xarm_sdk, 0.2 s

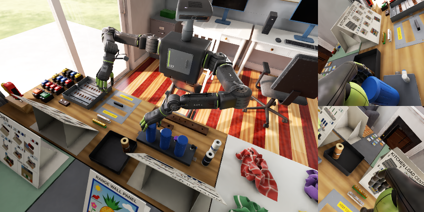R 427 -308 267, 0 -1 -100, 99 13 0, 52, tips 15 14 124, 21 81 126, 4 81 125, -12 81 122, -28 83 109. L 486 17 168, 0 1 -100, -51 86 0, 66, tips 15 -6 125, 21 -88 125, 5 -87 126, -13 -88 121, -28 -89 109. Base. Camera 964 266 891, -63 -28 -72, -45 89 5
right.set_servo_cartesian([426.5, -308.2, 267.2, -179.8, 0.7, 97.7])
right.set_gripper_position(462)
right.move_thumb(15.0, 13.5, 124.1)
right.move_index(21.1, 80.9, 125.9)
right.move_middle(3.8, 80.7, 125.1)
right.move_ring(-12.3, 80.5, 121.6)
right.move_little(-27.8, 82.6, 109.3)
left.set_servo_cartesian([486.1, 17.2, 167.8, 179.8, 0.4, -149.5])
left.set_gripper_position(587)
left.move_thumb(14.6, -6.2, 124.8)
left.move_index(20.5, -87.7, 125.5)
left.move_middle(4.5, -87.3, 125.8)
left.move_ring(-12.6, -87.6, 121.4)
left.move_little(-27.5, -89.3, 109.2)
base.move(0.0, 0.0, 0.0)

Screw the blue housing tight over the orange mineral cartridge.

right.set_servo_cartesian([426.4, -308.2, 267.3, -179.8, 0.7, 97.7])
right.set_gripper_position(464)
right.move_thumb(15.0, 13.7, 124.1)
right.move_index(21.0, 81.2, 125.8)
right.move_middle(3.7, 81.4, 125.0)
right.move_little(-27.4, 82.0, 109.3)
left.set_servo_cartesian([486.3, 16.1, 166.8, 179.9, 0.0, -131.6])
left.move_thumb(14.7, -6.2, 124.8)
left.move_index(20.5, -87.5, 125.5)
left.move_middle(4.5, -87.1, 125.8)
left.move_ring(-12.6, -87.5, 121.3)
left.move_little(-27.5, -89.2, 109.4)
base.move(0.0, -0.1, 0.0)
